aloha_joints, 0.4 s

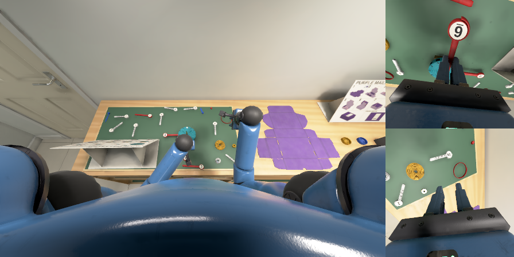R joints 0 0 137 0 -112 94, 457 -216 231, 43 0 -90, 90 -7 43, 28. L joints -39 -9 123 -11 -102 37, 360 39 103, 27 2 -96, -2 100 1, 10. Torso joints 743. Base. Head 0 62. Camera 95 0 830, 47 0 -88, 0 -100 0
[-0.685, -0.159, 2.150, -0.185, -1.785, 0.644, 0.10, 0.000, 0.003, 2.394, 0.002, -1.951, 1.646, 0.30, 0.743, 0.000, 0.000, 0.000, 0.000, 1.079]

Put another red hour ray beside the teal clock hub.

[-0.728, -0.234, 2.064, -0.206, -1.604, 0.700, 0.00, 0.002, 0.004, 2.392, 0.003, -1.950, 1.645, 0.30, 0.743, 0.000, 0.000, 0.000, 0.000, 1.078]
